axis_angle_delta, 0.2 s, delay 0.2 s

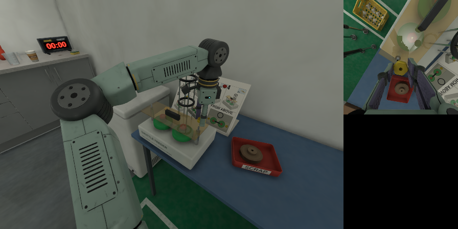R 611 -276 176, 1 -1 -100, 93 -37 1, 33. Base. Camera 239 -27 515, 76 -25 -59, -31 -95 0

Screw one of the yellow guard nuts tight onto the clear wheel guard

position: -0.5 1.0 -1.0; rotation: 0.08 0.25 0.96 2.2; gripper: 2.1
base: 0.0 0.0 0.0
